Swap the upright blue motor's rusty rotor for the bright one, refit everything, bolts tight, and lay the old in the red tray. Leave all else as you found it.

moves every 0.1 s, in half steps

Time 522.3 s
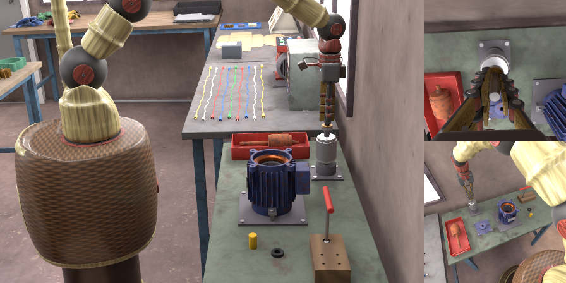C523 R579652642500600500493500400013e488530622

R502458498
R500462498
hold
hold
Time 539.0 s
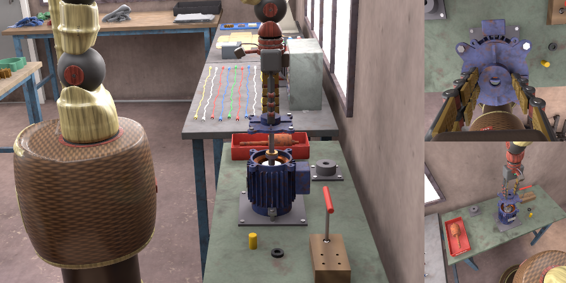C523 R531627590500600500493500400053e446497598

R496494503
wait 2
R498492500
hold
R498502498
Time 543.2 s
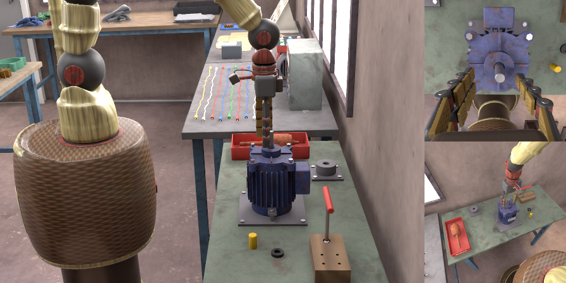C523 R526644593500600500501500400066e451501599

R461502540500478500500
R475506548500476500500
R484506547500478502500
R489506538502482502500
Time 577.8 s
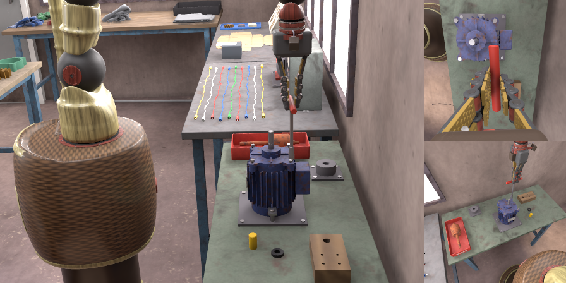C523 R543614576500600500600500498013e450499594

R496496501500386500500
R498496500500394500500
R498494500500434500500
R496494503500476500500
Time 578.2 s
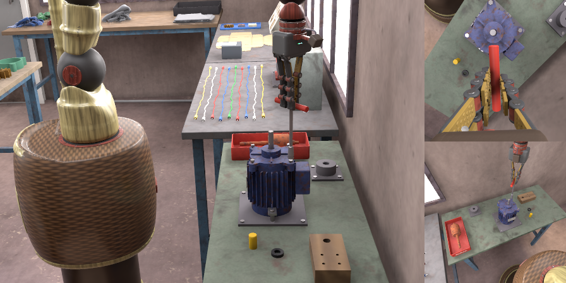C523 R543614576500600500577500563013e450499594

R496496503
hold
hold
R498500500500498500500
R498506500
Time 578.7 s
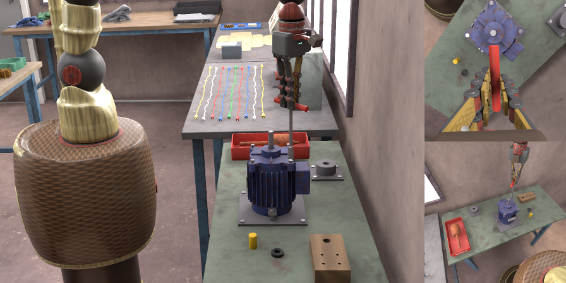C523 R543614576500600500577500564013e450499594

R498512500
R498514500
R498508500
R496502501
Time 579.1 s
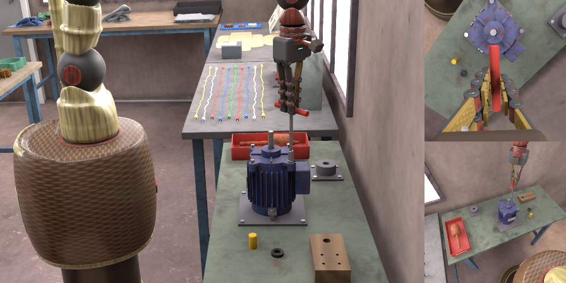C523 R543617576500600500577500564013e451500593

hold
hold
R498498500500546500500
R498498500500592500500
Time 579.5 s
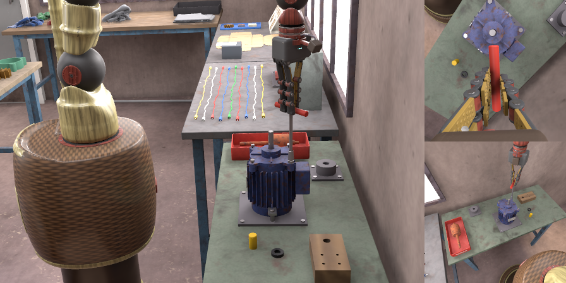C523 R543617576500600500584500555013e451500593

R498498500500612500500
R498498500500612500500
R498498500500612500500
R498498500500612500500
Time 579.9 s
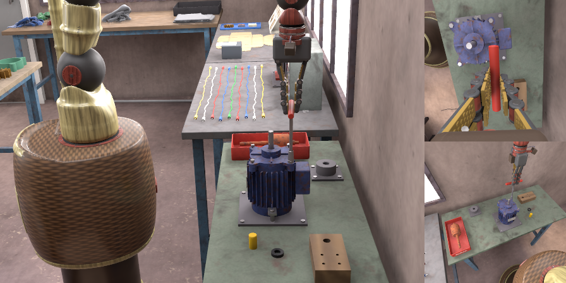C523 R543617576500600500597500477013e451500593

R498498500498612498500
R498498500498612498500
R498498500500612500500
R498498500500612500500
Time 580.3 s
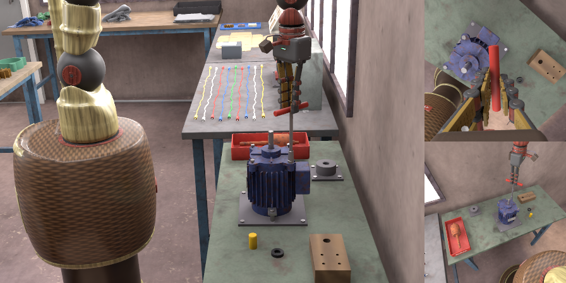C523 R543617576500600500549500413013e451500593

R498498500500614500500
R498498500500614498500
R498498500500612498500
R498498500498612498500
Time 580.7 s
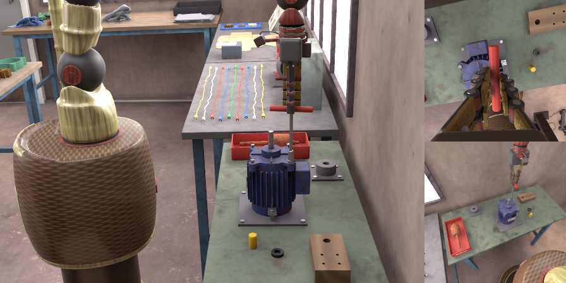C523 R543617576500600500470500405013e451500593

R498498500498612500500
R498498500500612500500
R498498500500612498500
R498498500498612498500
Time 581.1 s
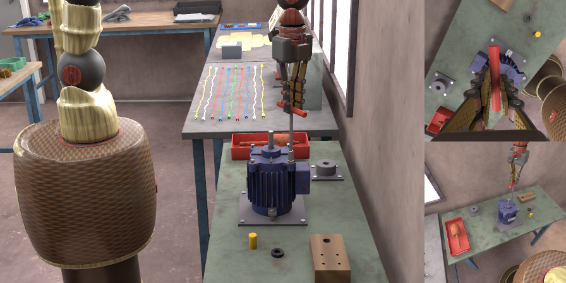C523 R543617577499600500414500448013e451500593

R498498500498612498500
R498498500498614500500
R498498498500614500500
R498498498500612500500
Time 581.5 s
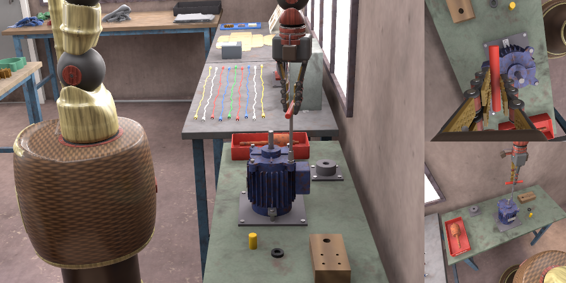C523 R543617577500600500407500538013e451500593

R496498501498612498500
R496498501498612500500
R496498501498612500500
R498496500498604500500
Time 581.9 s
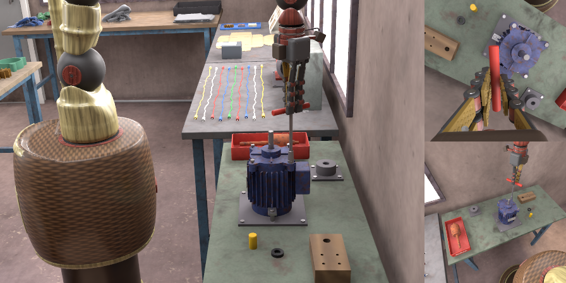C523 R543617576500600500455500589013e451500593

R498486500498566500500
R498474500500518500500
R498474500500460500500
R496486501500414500500
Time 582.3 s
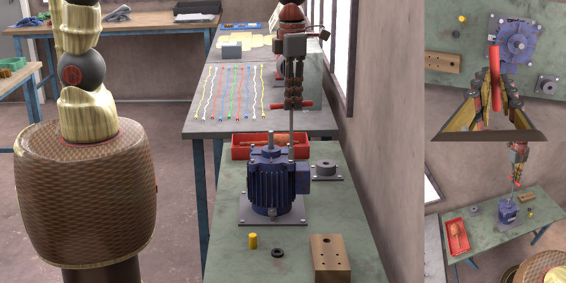C523 R543614576500600500480500598013e450499594

R498496500500392500500
R498498500500388500500
R498496500500388500500
R498496502502388500500
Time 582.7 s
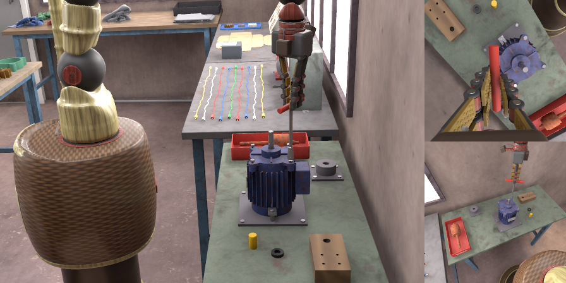C523 R543615576500600500416500554013e450499594

R498496502502388500500
R496496501500388500500
R496496501500388500500
R498496500500388500500
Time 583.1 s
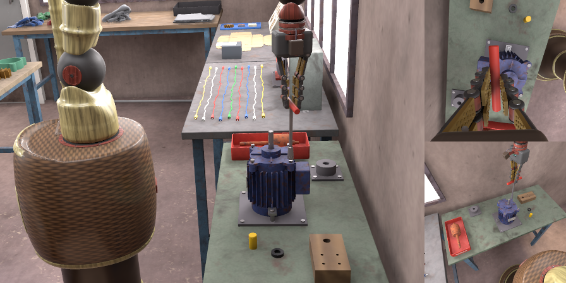C523 R543614576500600500403500475013e450499594

R498496500500388500500
R498496500500388500500
R498496500502388500500
R498496500502388500500
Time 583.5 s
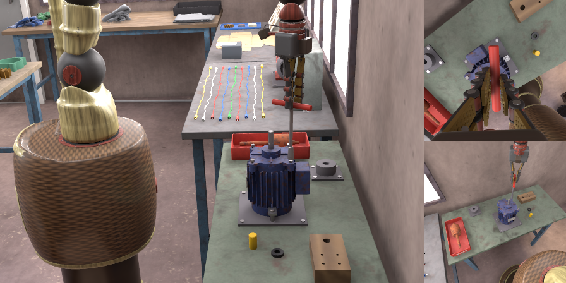C523 R543615576500600500452500412013e450499594

R498496500500388498500
R496496501500388498500
R496494503500386500500
R496496503500386500500
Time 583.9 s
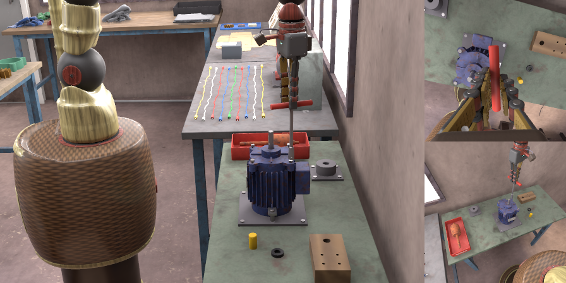C523 R543614576500600500521500402013e450499594

R498496500500388500500
R498496500500388500500
R498496500500388500500
R498496500500388498500
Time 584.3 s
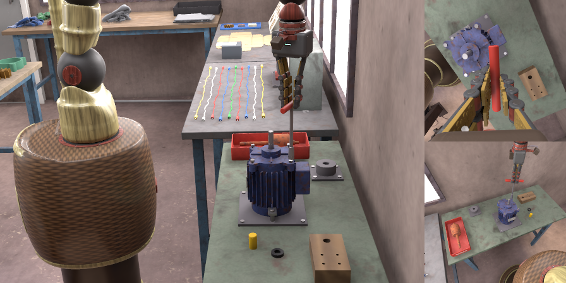C523 R543614576500600500586500450013e450499594

R496496501500388498500
R496496501500388500500
R496496503500388500500
R498496502500394500500
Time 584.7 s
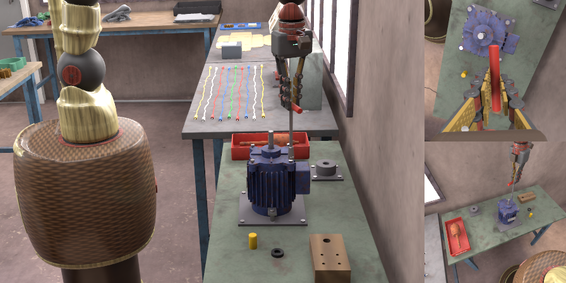C523 R543614576500600500596500529013e450499594

R498496500500432500500
hold
hold
hold
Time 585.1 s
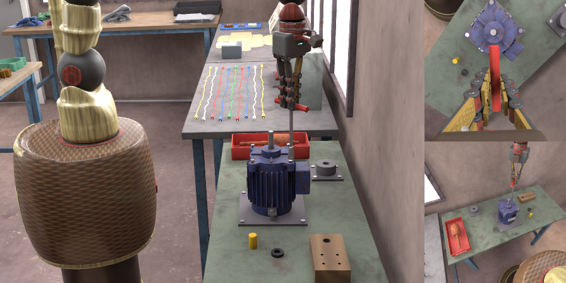C523 R543614576500600500577500564013e450499594

R496500503
R496504503
R496510501500498500500
R498514500
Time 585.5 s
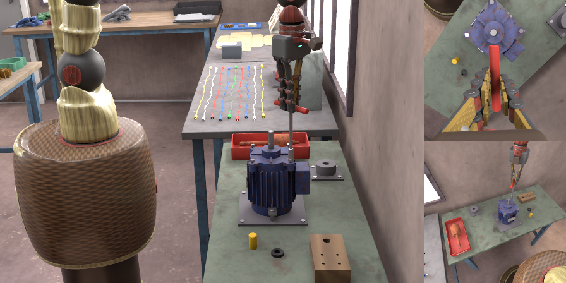C523 R543617576500600500577500564013e450500594

hold
hold
R496498501
hold
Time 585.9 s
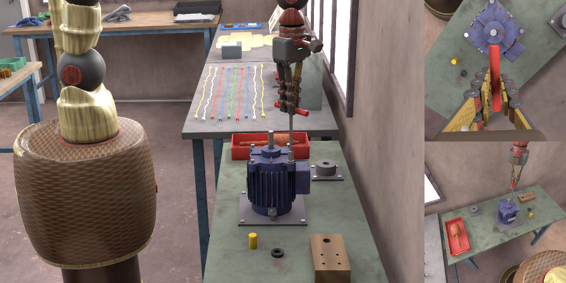C523 R543617576500600500577500564013e451500593

R496498501500508498500
R498498500500546500500
R500498502500586500500
R500498502500606500500
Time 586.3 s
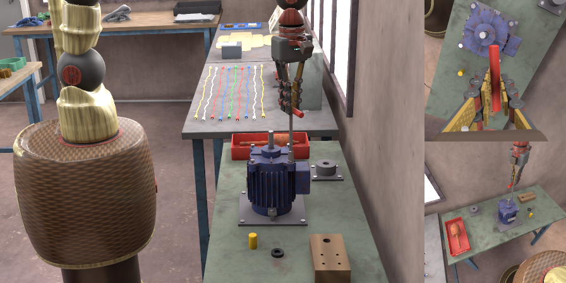C523 R543617577500600500596500528013e451500593

R498498500500612500500
R498498500500612498500
R498498500500612498500
R498498500500612500500
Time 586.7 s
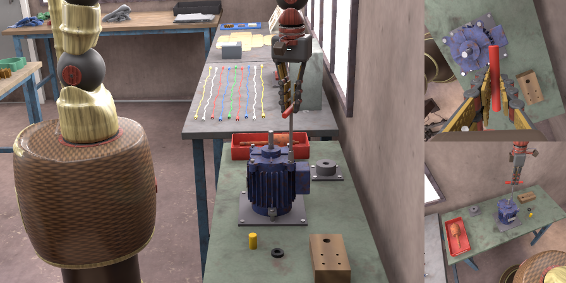C523 R543617577500600500591500458013e451500593

R498498500500612500500
R498498500500610500500
R498498500500610498500
R498498500500612498500
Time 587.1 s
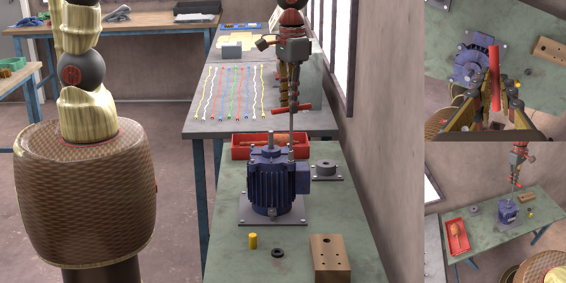C523 R543617576500600500522500402013e451500593

R498498500500612500500
R498498500500612500500
R498498500500612500500
R498498500498612498500
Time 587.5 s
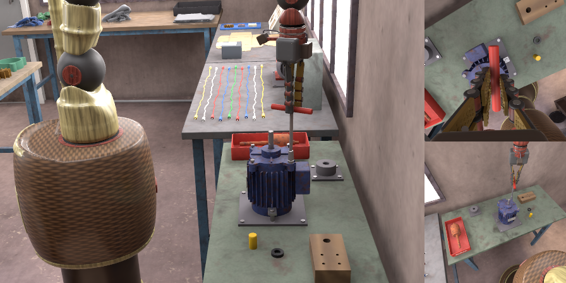C523 R543617576500600500444500417013e451500593

R498498500498612498500
R498498500500612498500
R498498500500610500500
R498498500500610500500
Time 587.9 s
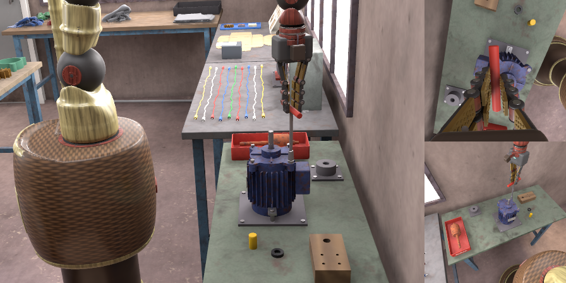C523 R543617577500600500401500484013e451500593

R498496500498604500500
R496486501498568498500
R496476501500520498500
R496476501500464500500
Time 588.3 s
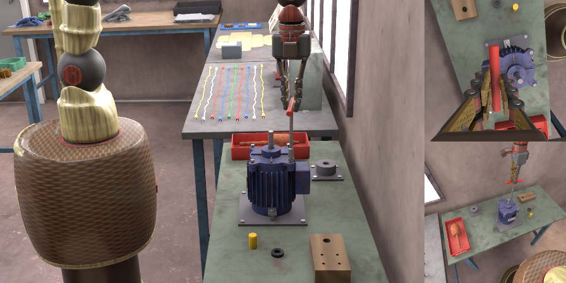C523 R543615577501600500402501519013e450499594

R496486501500422500500
R498496500500402500500
R500498500500400500500
R498498500500400500500
